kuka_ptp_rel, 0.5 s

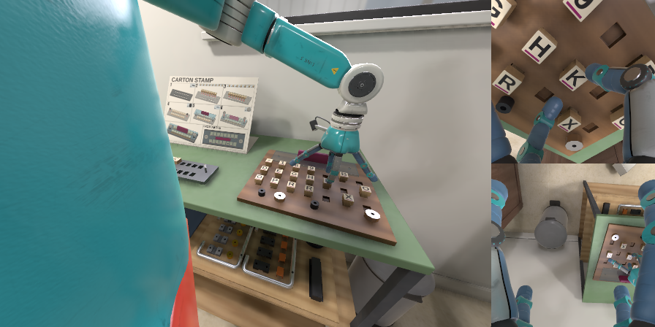R joints 98 38 -52 84 101 -115 -19, 450 -108 409, -1 0 -100, 0 100 0, 126, tips 0 -73 123, 72 0 123, 0 72 123, -72 0 123. L joints 76 55 -92 90 -91 65 88, 491 277 55, 0 0 -100, 79 62 0, 33, tips 0 23 123, 96 0 108, 0 -23 123, -94 0 110. Torso joints 475. Base. Head 60 30. Camera 122 78 293, 43 75 -50, 87 -50 0

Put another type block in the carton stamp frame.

R: PTP_REL {A1 -0.01, A2 0.01, A3 0.00, A4 -0.04, A5 -0.01, A6 0.00, A7 -0.06}
L: PTP_REL {A1 -0.87, A2 -0.85, A3 -0.21, A4 -1.17, A5 -0.52, A6 -0.75, A7 -0.31}
L: GRIP(33.8)
